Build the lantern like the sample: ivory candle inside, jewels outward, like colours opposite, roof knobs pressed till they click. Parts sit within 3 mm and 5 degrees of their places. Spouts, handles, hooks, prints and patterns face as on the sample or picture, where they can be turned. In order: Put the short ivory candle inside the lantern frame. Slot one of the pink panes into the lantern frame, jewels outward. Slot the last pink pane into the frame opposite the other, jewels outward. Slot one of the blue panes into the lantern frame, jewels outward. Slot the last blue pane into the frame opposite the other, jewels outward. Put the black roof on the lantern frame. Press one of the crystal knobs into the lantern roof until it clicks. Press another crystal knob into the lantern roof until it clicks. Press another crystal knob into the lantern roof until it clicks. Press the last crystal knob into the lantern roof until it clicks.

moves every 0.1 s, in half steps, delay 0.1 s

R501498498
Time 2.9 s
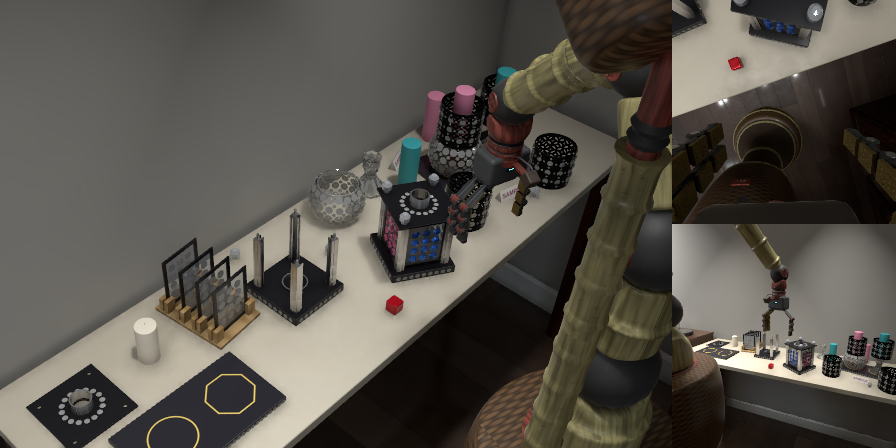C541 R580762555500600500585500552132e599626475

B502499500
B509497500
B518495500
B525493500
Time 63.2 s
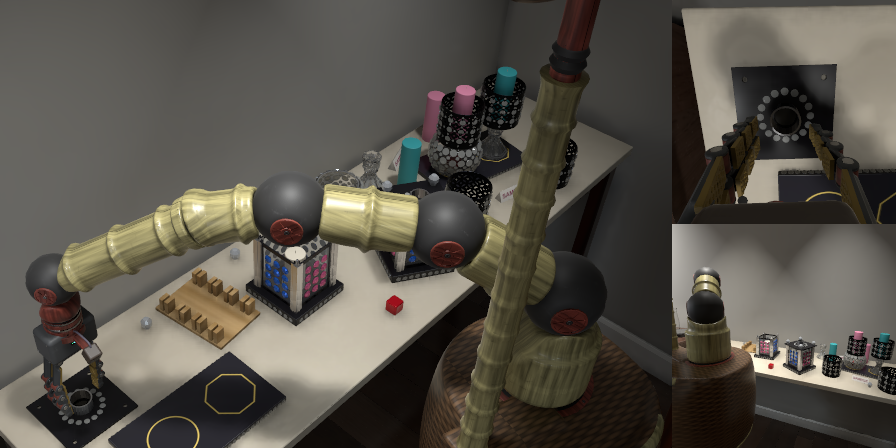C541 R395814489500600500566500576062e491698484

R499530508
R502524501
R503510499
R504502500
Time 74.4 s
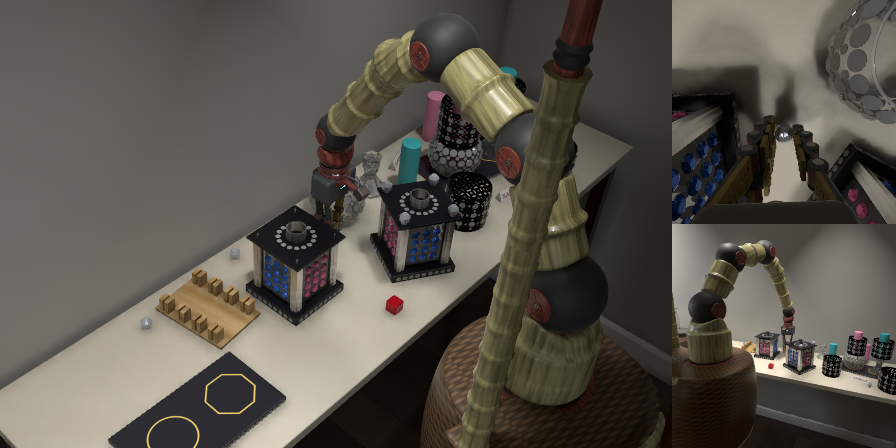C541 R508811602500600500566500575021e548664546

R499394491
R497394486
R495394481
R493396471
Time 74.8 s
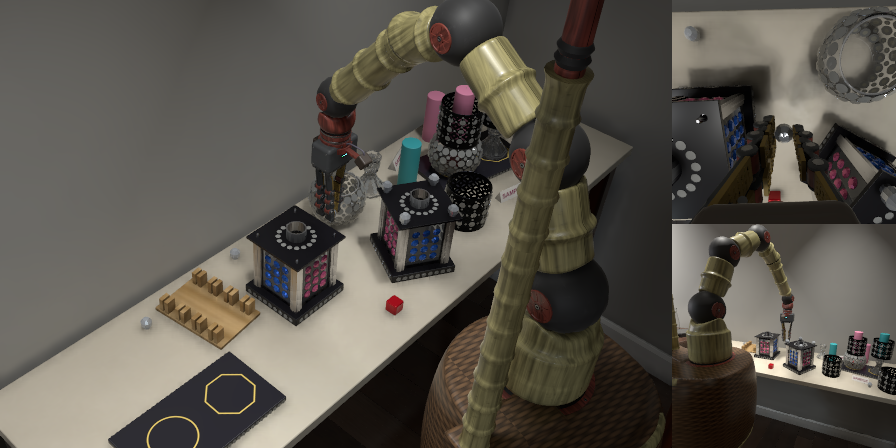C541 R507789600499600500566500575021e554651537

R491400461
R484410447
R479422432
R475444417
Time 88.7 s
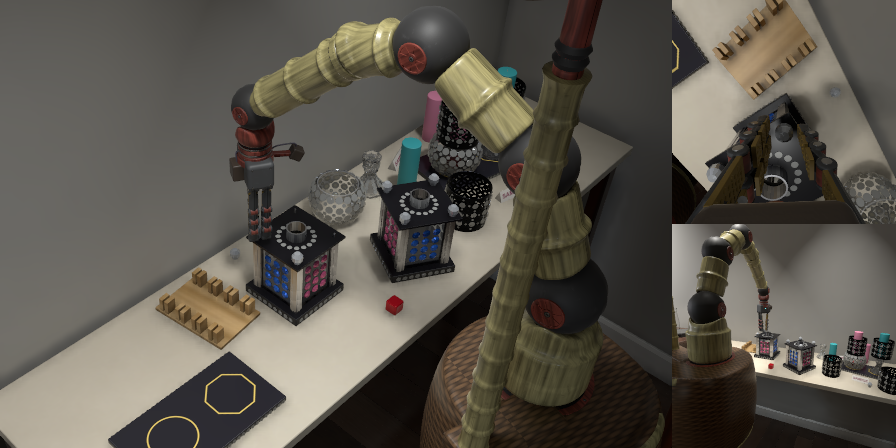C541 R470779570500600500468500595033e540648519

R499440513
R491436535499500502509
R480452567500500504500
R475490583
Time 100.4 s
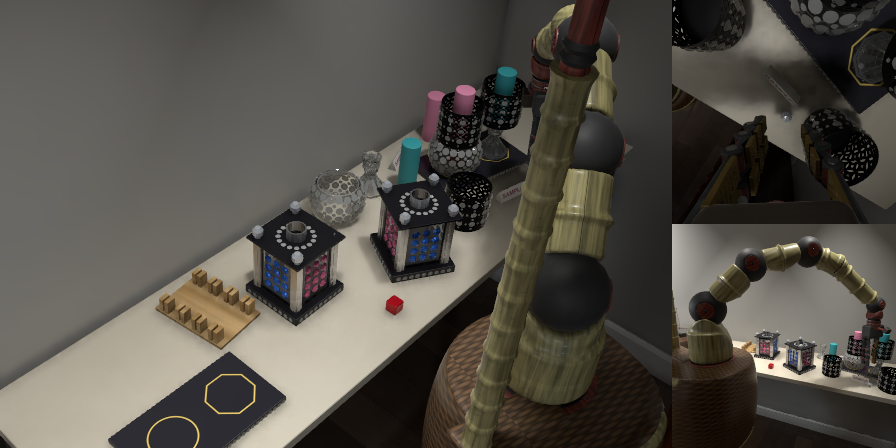C541 R630795663508600500509499600042e611673570

R512564503503502497500
R506552501503502497500
R503538497
R503522499
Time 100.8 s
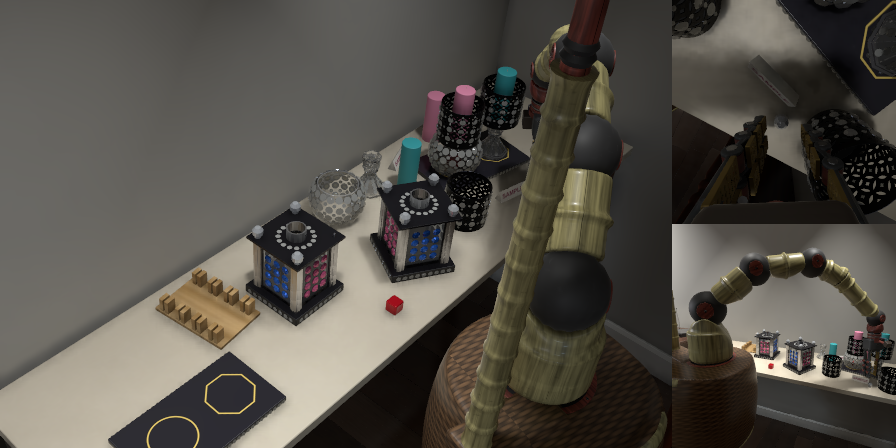C541 R634809664510599501511498599042e613683575

R502510496
hold
R499496497
hold
R499496497500502500500
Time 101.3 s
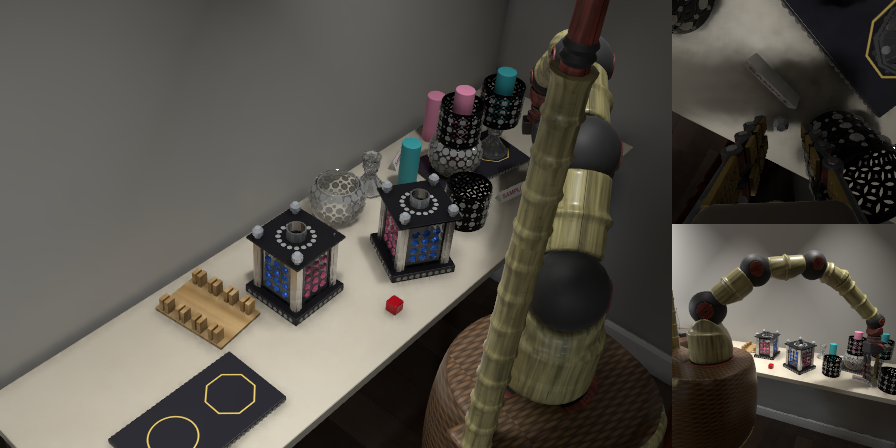C541 R634811664510599502511497599042e613684575

R499496497
hold
R499498497500496500500
R500500496500492500500
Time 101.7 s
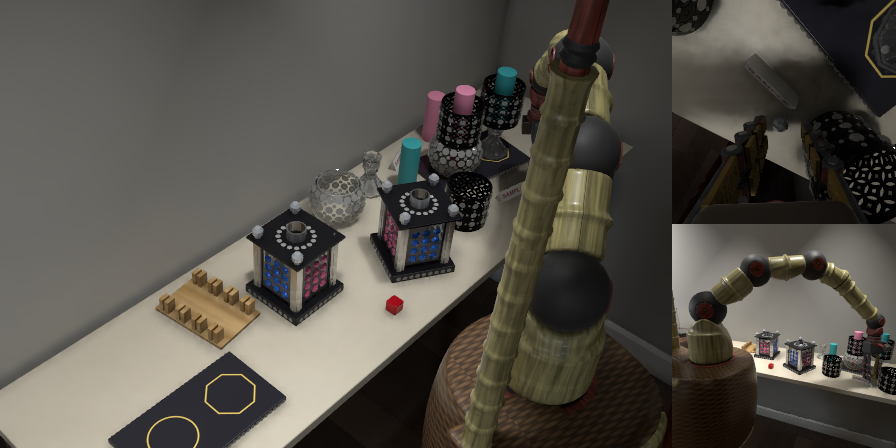C541 R634811664510599501512497599042e613684575

R501504494500488500500
R501506494498482499500
R501508494498476499500
R500508496498476499500
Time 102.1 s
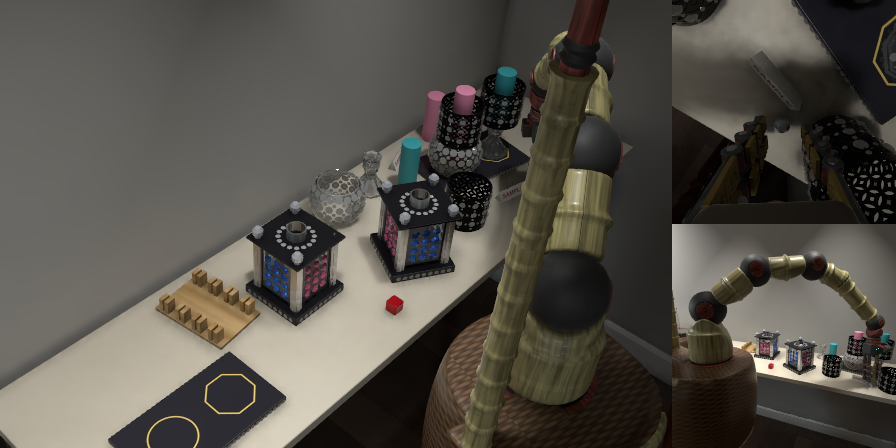C541 R634813663510599501500499600042e613685576

R502514494498480499460
R502524494498488499460
R502524494500494500460
R502514496
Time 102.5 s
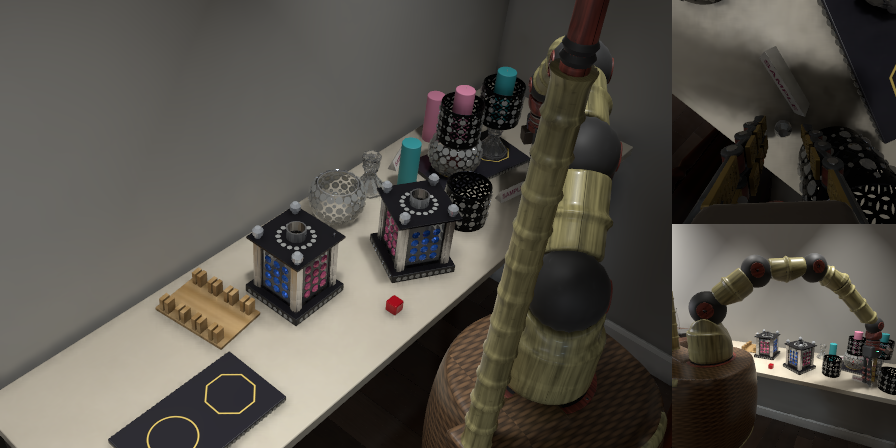C541 R634818663510599501488500599042e614688577

R501500498
R499496497500502500460
hold
R499496497500500500500
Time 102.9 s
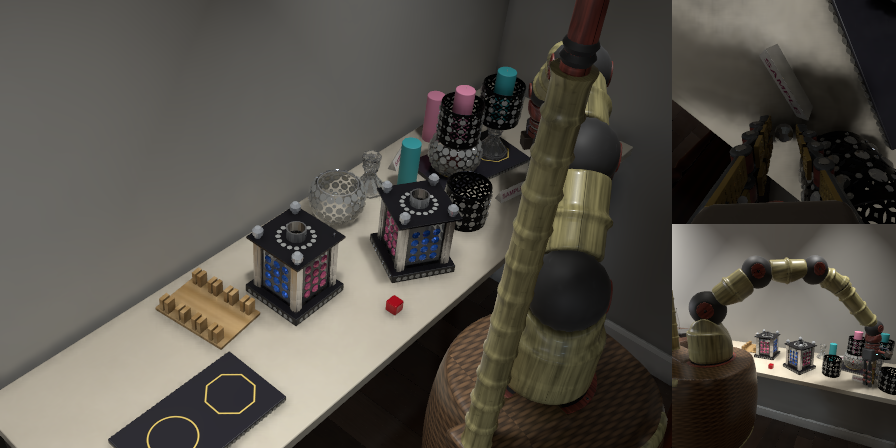C541 R635819663510599501488500599022e614689577

hold
hold
hold
hold
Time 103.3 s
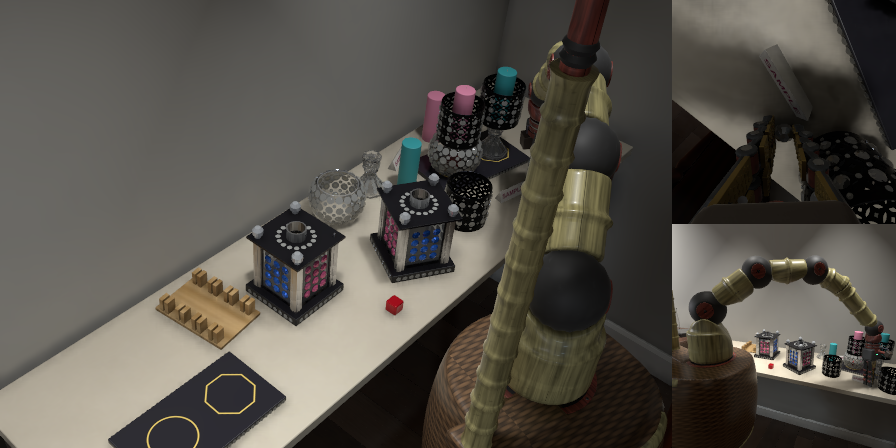C541 R635819663510599501488500599021e614689577

hold
R497496497
hold
R497496497
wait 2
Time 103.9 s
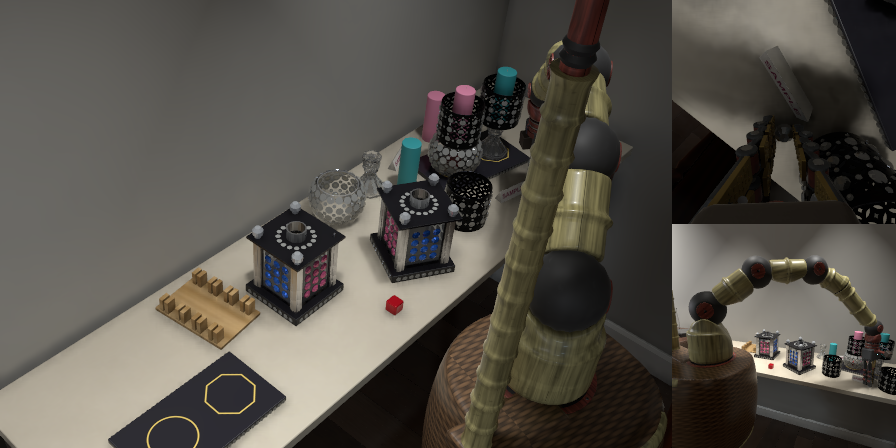C541 R634819663510599501488500599021e614689577

R499482497
R497464497
R491434496
R486414492
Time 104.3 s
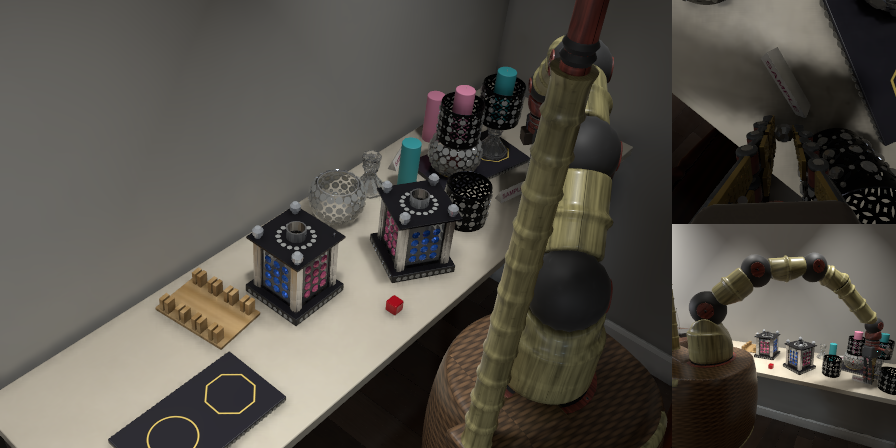C541 R634815663510599501488500599021e613686576

R481394489
R474392484
R466392479
R457396473
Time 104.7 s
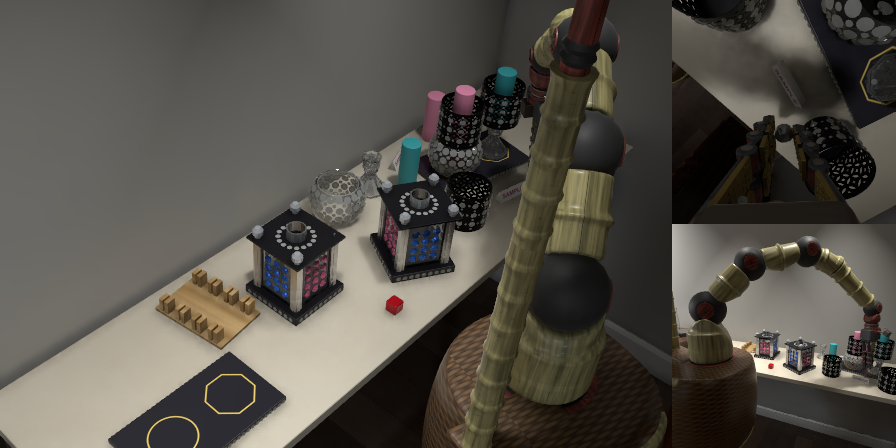C541 R629793660510599502488499599021e610672569

R447404466
R438412458
R428424449
R422434444
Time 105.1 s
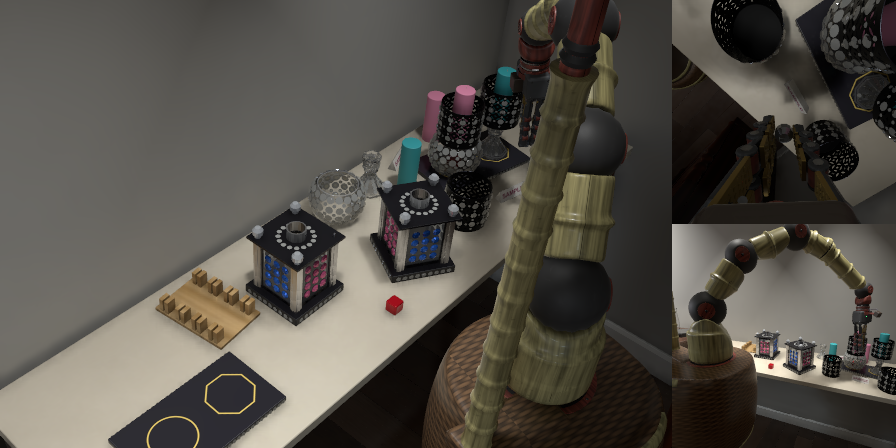C541 R617773653510599502488499599021e604657559

R415450439
R411462438
R410474435
R409484433
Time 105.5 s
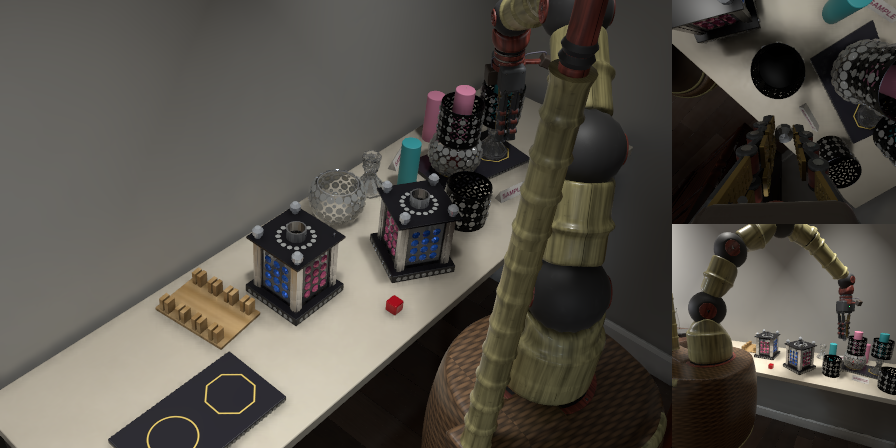C541 R599764640511599502488499599021e596646547

R408492430
R406496429
R406498429
R407498432
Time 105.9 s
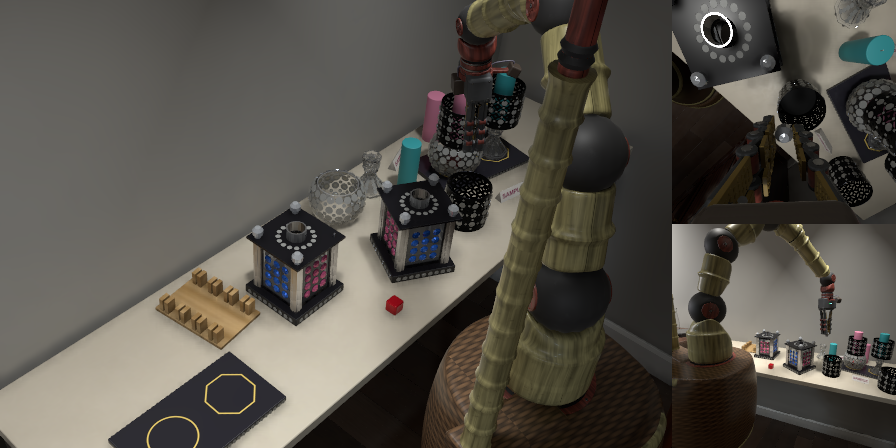C541 R579763626511599502488499599021e588639537

R407498432
R407498432
R407498432
R407498432
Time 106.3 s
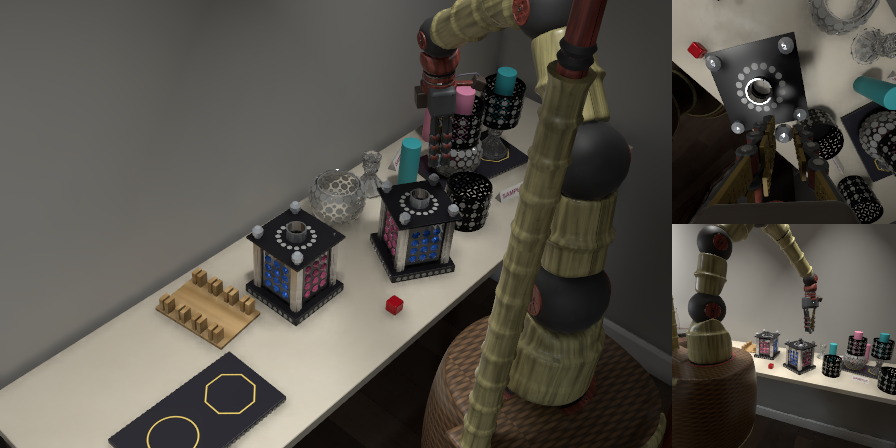C541 R559762611511599502488499599021e581636528

R408498430
R410498431
R410500431
R409502433
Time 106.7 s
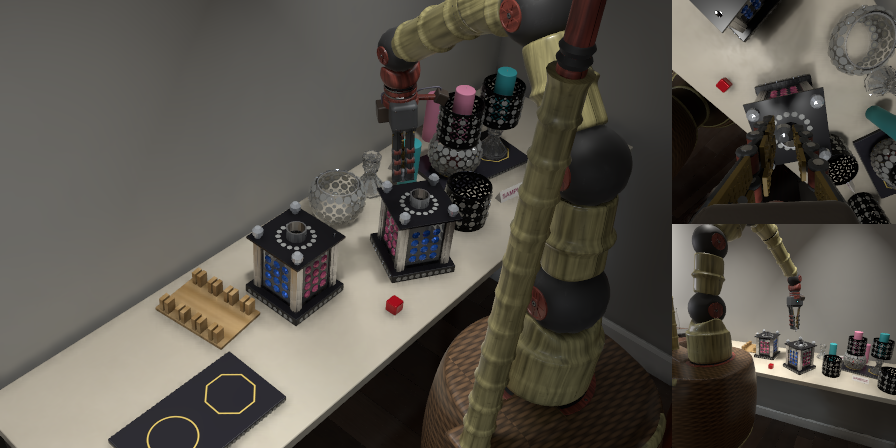C541 R540762596511599502488499599021e575633520

R409504433
R411506433
R418508437
R428510445
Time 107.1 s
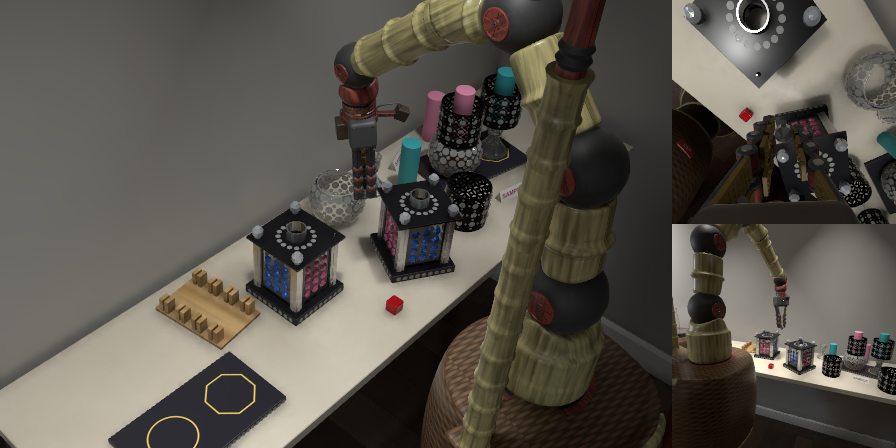C541 R518764581511599502488500599021e566634514

R441514455
R453516462
R468518473
R483518484
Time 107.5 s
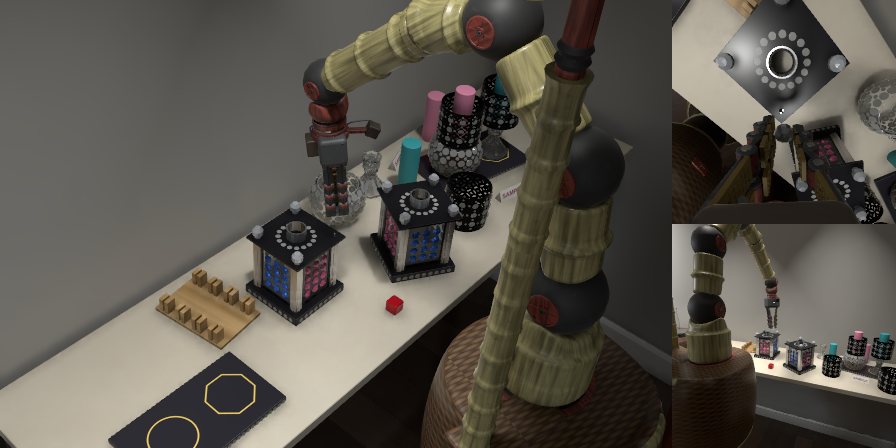C541 R508767573511599501488500599021e561635513

R494512493
R501504498
hold
hold
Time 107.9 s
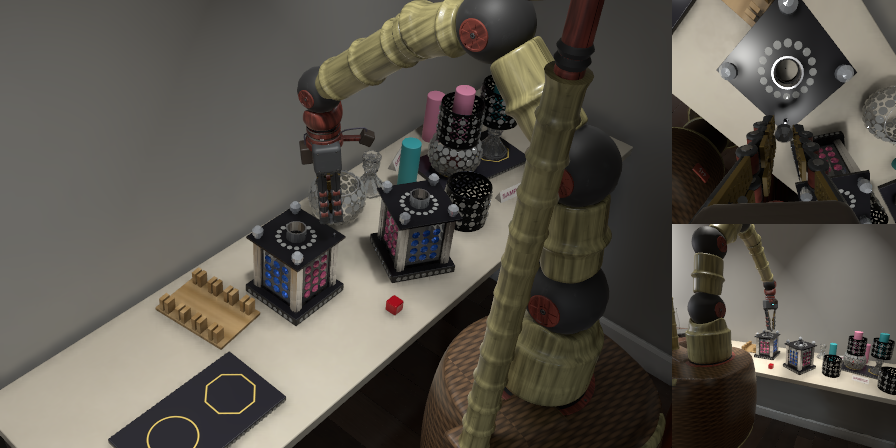C541 R506770572510599501488500599021e559636514

hold
R503498499
hold
R506498501
R506498501
hold
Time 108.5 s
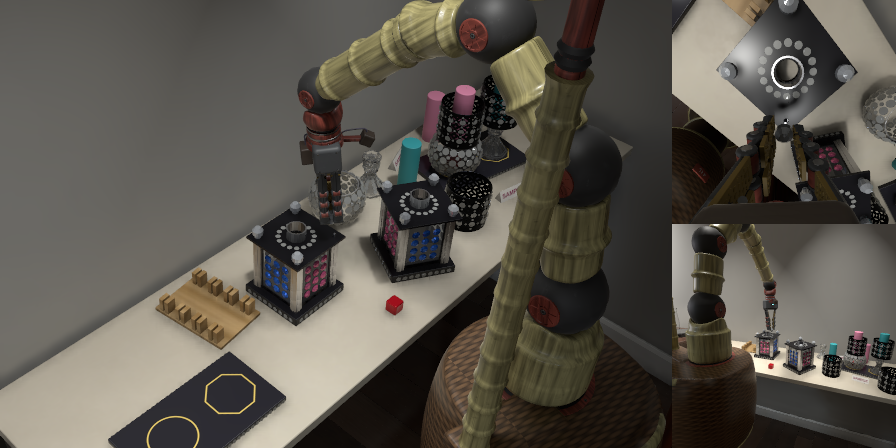C541 R506770572510599501488500599021e559636514

hold
R504508500
R508520501
R510528502
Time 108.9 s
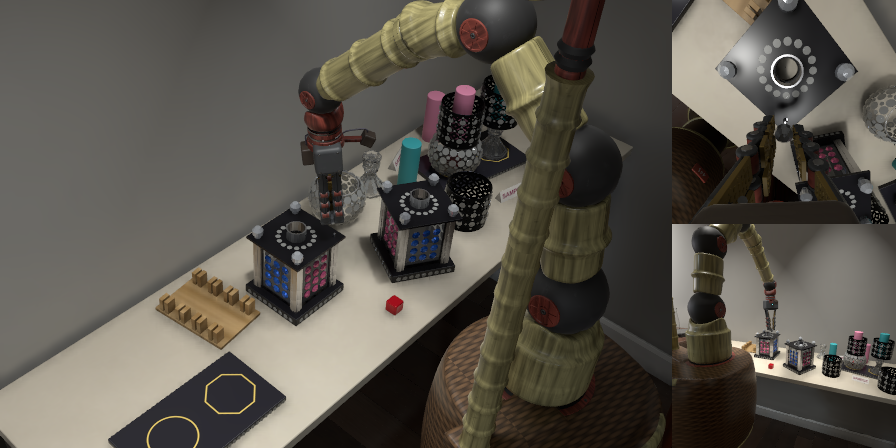C541 R507772572510599501488500599021e559637515

R508530501
R506526501
R504520500
R505518498
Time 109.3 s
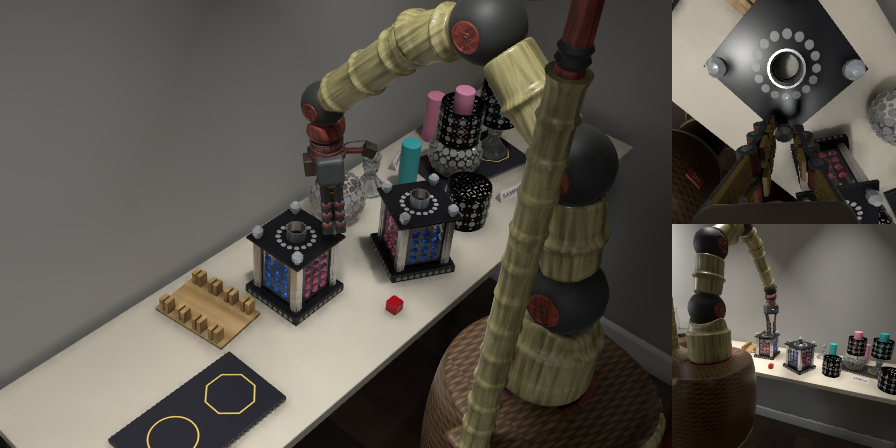C541 R508779572510599501488500599021e557639517

R505520498
R503520499
R503526499
hold
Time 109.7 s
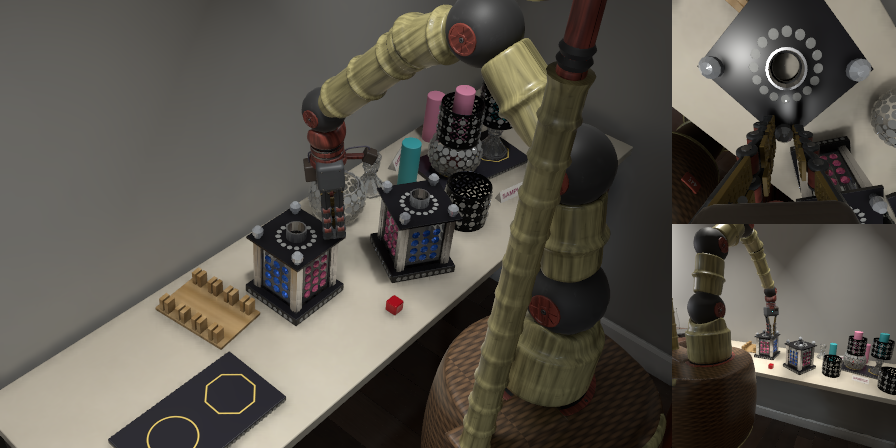C541 R508781572510599501488500599021e556640518

hold
R503516499
R503508499
R503500499
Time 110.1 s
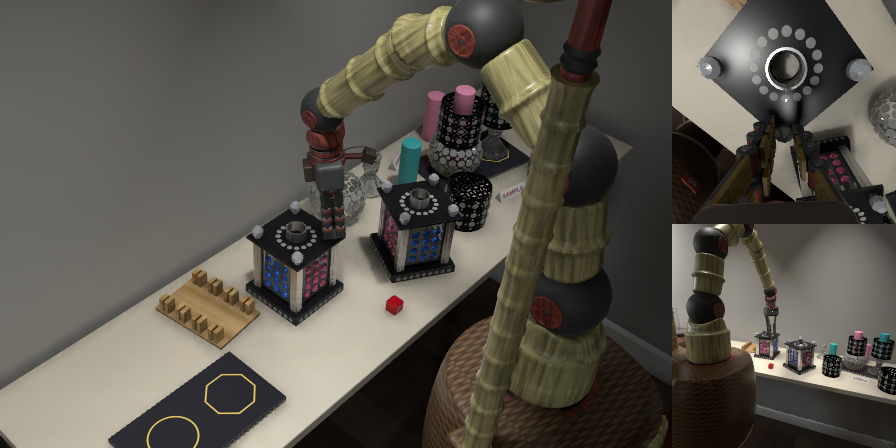C541 R508781572511599501488500599021e555641518

R503496499
R503494499
hold
hold
